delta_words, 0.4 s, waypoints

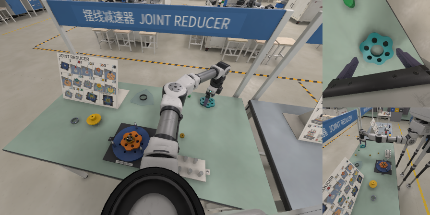R 321 580 585, 0 100 0, 65 0 76, 110. Base. Head -9 49. Camera 1420, 0 75 66, 100 0 0

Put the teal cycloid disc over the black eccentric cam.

R left 2 down 14 away 8 tipright 1 open 1 B500500500
